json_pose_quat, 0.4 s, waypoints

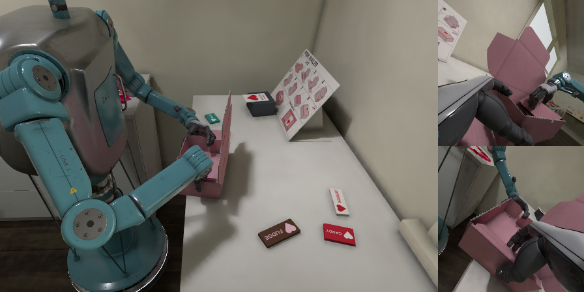R 413 -129 802, 2 7 -100, 19 98 7, 47, tips 16 15 124, 21 76 125, 4 77 125. L 398 72 806, -25 -95 -17, -93 28 -23, 89, tips 16 7 124, 22 -97 126, 11 -96 125. Base. Camera 418 -768 1446, 6 79 -61, 100 -6 2
{"right": {"position": [0.413, -0.129, 0.802], "rotation": [0.005, 0.097, 0.995, 0.036], "gripper": 0.047, "thumb": [0.016, 0.015, 0.124], "index": [0.021, 0.076, 0.125], "middle": [0.004, 0.077, 0.125]}, "left": {"position": [0.398, 0.072, 0.806], "rotation": [0.460, 0.392, -0.655, 0.453], "gripper": 0.089, "thumb": [0.016, 0.007, 0.124], "index": [0.022, -0.097, 0.126], "middle": [0.011, -0.096, 0.125]}, "base": [0.000, 0.000, 0.000]}

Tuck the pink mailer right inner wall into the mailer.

{"right": {"position": [0.413, -0.134, 0.785], "rotation": [0.001, 0.096, 0.995, 0.018], "gripper": 0.028, "thumb": [0.016, 0.023, 0.124], "index": [0.020, 0.075, 0.125], "middle": [0.004, 0.076, 0.125]}, "left": {"position": [0.398, 0.073, 0.798], "rotation": [0.474, 0.405, -0.645, 0.442], "gripper": 0.087, "thumb": [0.015, 0.006, 0.125], "index": [0.021, -0.095, 0.126], "middle": [0.005, -0.095, 0.125]}}
